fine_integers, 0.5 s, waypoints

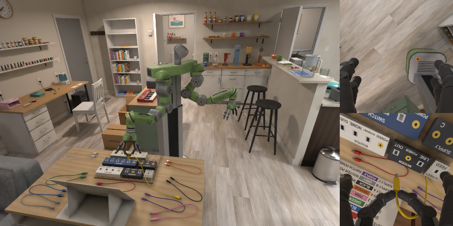R 301 -680 983, 16 -29 -94, 39 90 -21, 126, tips 18 -84 143, 18 82 143, -18 9 145, -18 -9 145. L 362 385 942, 0 0 -100, 0 -100 0, 126, tips 18 74 147, 18 -74 147, -18 -74 147, -18 74 147. Base. Camera 1320 -1074 1775, -72 54 -43, 61 79 -4
30109,-67978,98319,5526,28499,-3825,12610,1842,-8386,14266,1842,8241,14286,-1842,902,14533,-1842,-863,14539,36194,38451,94224,-31412,14,23,12610,1842,7401,14657,1842,-7409,14653,-1842,-7409,14653,-1842,7408,14653,0,0,0

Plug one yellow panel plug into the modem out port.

27053,-69480,89773,10459,24821,-2721,12610,1842,-8382,14269,1842,8275,14269,-1842,-883,13570,-1842,832,13654,36210,38472,94214,-31417,23,10,12610,1842,7401,14657,1842,-7409,14653,-1842,-7409,14653,-1842,7408,14653,-2,7,2
